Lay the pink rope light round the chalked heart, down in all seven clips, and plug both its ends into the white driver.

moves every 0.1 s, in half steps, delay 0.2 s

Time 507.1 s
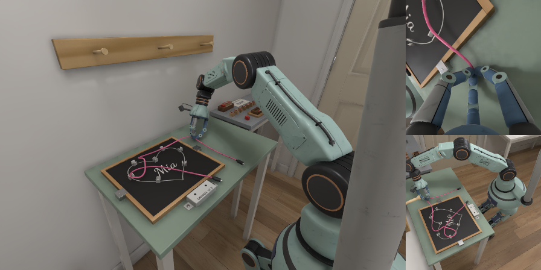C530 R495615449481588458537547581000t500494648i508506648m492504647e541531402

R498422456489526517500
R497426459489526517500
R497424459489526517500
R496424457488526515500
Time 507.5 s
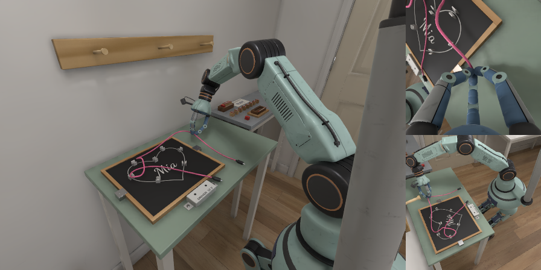C530 R494600440463582457544557570000t500494648i508506648m492504647e546516394

R496424457488526515500
R497428459489524517500
R497426459488526518500
R496424457487526516500
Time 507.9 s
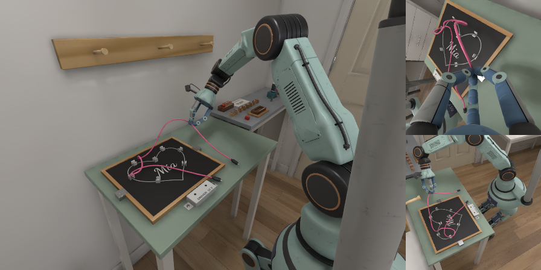C530 R493585432448575459549566558000t500494648i508506648m493504647e552503382

R496426457488524515500
R496428457489524517500
R496426457489526517500
R496426457488526515500
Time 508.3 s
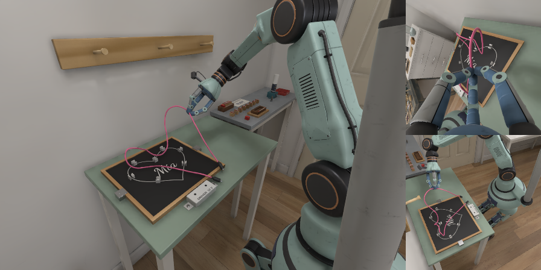C530 R492569423431564465549576542000t500494648i508506648m493504647e558493368

R495426456489526517500
R495426456489526517500
R494426458489524517500
R494426458489524517500
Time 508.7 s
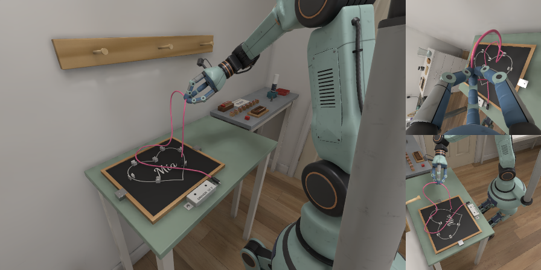C530 R490553413418552475546585526000t500494648i508506648m493504647e564485351

R495426456489526517500
R495426456488526515500
R495428456488524515500
R494432461491524515500
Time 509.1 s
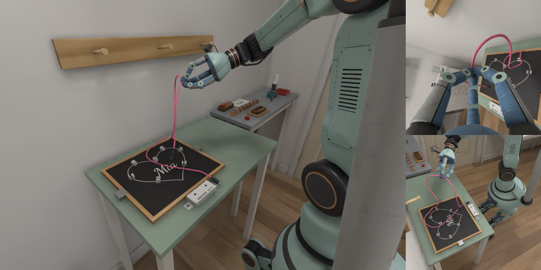C530 R489536404409539488538592510000t500494648i508506648m493504647e570482332

R496458476495514510500
R499486491498504504500
hold
hold
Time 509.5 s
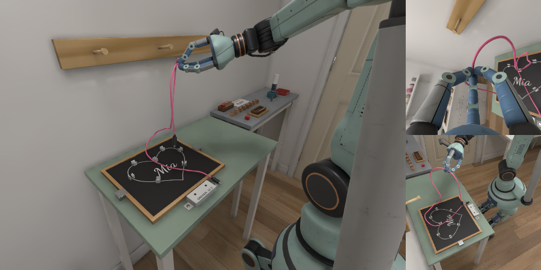C530 R488524397405531498531595500000t500494648i508506648m493504647e575481320

hold
hold
R498510501501488497500
R497520502503476493500
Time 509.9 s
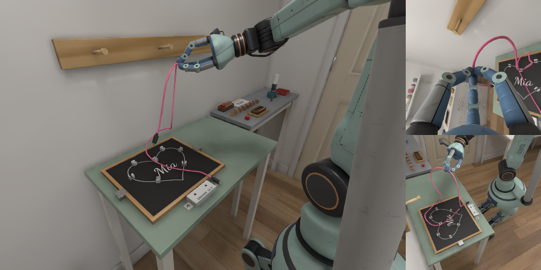C530 R488525397405531498531595500000t500494648i508506648m493504647e575481320

R496524505505470492500
R495524503505468492500
R496526501502468492500
R494526502502470492500
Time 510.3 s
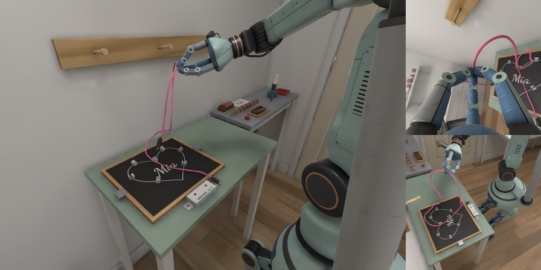C530 R488529397408536483535593508000t500494648i508506648m493504647e570481332

R494524502505470492500
R496524501505470492500
R497524502503470493500
R495524503503470493500
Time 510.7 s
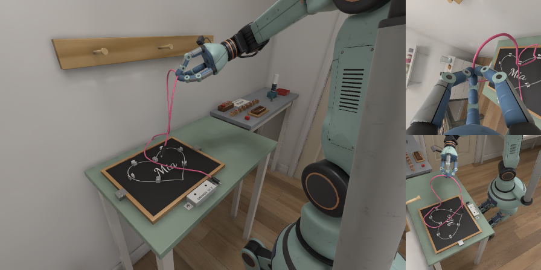C530 R487535397418543462538590520000t500494648i508506648m493504647e566483344

R496524505505470492500
R497526507506470491500
R498526508506470491500
R500526512506470491500
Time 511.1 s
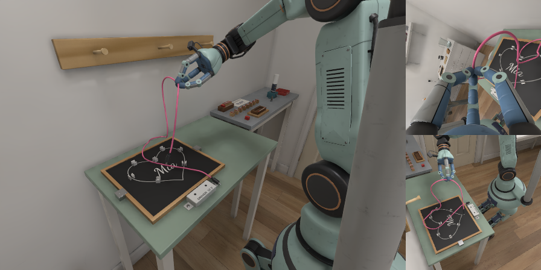C530 R486541398431549447537587532000t500494648i508506648m493504647e561487355

R504526517507470493500
R506526520510472493500
R511528524512472492500
R515528531512472492500
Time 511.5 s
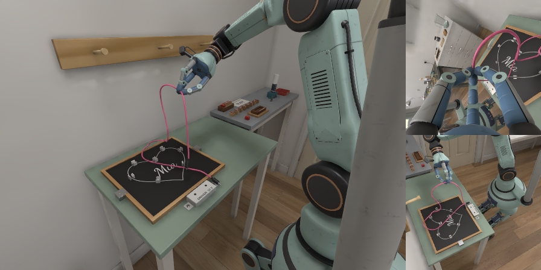C530 R487546401447557436534582545000t500494648i508506648m493504647e556492365

R518528536513474494500
R522528541516474495500
R523530542517474494500
R523530542516474492500
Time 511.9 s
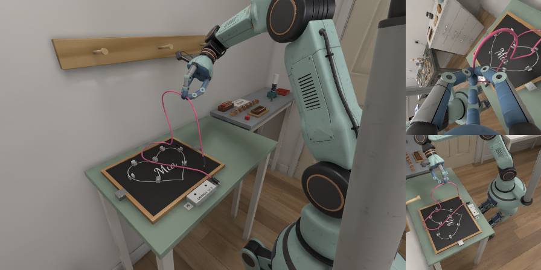C530 R491552407462564434529576558000t500494648i508506648m493504647e551498374

R522530541516474492500
R522530541517474494500
R520532542517474494500
R520534542517474494500
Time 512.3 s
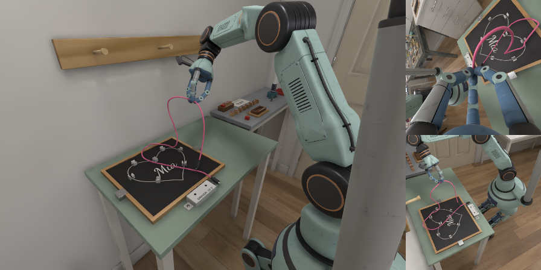C530 R497559417479574437520567572000t500494648i508506648m493504647e548504381

R518540543518476495500
R515546545521478496500
R510552544521480496500
R506560542522482497500
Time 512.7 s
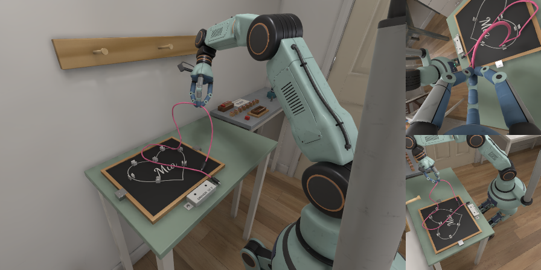C530 R501567426493583444508556582000t500494648i508506648m493504647e545509386

R499562539523486499500
R497564535523490499500
R496564534522490500500
R496560534522490500500
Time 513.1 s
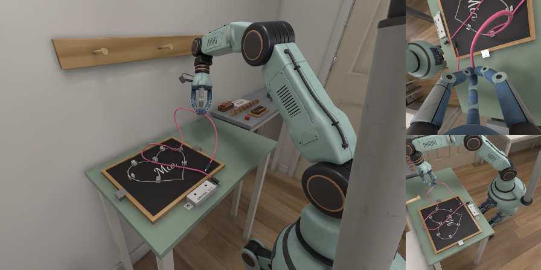C530 R502580436500591458499542591000t500494648i508506648m493504647e542512388

R496560531519494500500
R495558525517496501500
R494554520514498500500
R495550515513502501500
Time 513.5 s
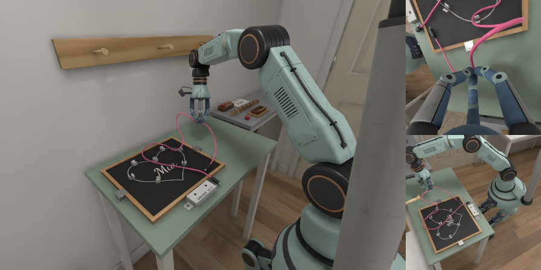C530 R501595444502596473493527596000t500494648i508506648m493504647e541514389

R495548510510504501500
R495544508510504501500
R495544508508504502500
R495542508507506500500
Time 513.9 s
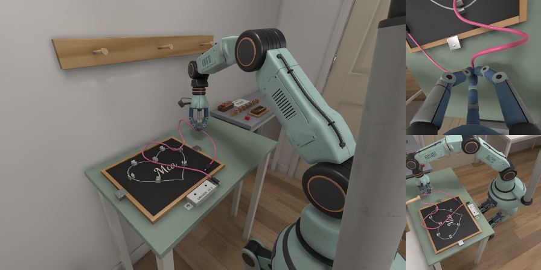C530 R500606447501598481495520598000t500494648i508506648m493504647e539516389

R494542506507506500500
R496540505507504500500
R499526503
hold
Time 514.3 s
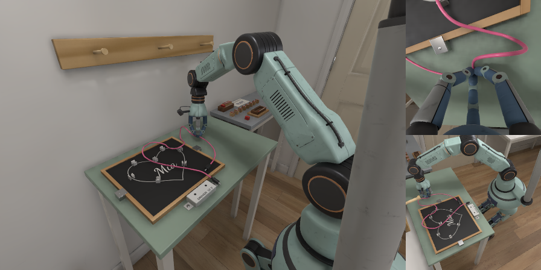C530 R499614449500599485498515599000t500494648i508506648m493504647e538518391

hold
hold
R498498501t500526482i468481473m530483474
R499498503t500512489i481488484m518490485
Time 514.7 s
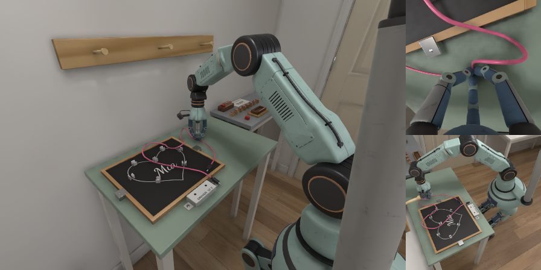C530 R499616449500599486499514599000t500494648i508506648m493504647e538518391

R502498503t500491497i503501496m496503497
R504498502t500479499i516509499m483511500
R504498502t500477500i519512500m481514501
R502500503i517510502
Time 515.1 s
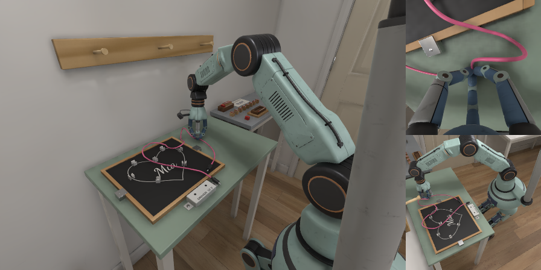C530 R499616450500599486499514599019t500481646i514508645m485508645e538518391

R503500505t500494501i507504501m493504501
R505498504
R504492502t500501500i498499500m503498499
R502488503t500509497i489493496m512493496
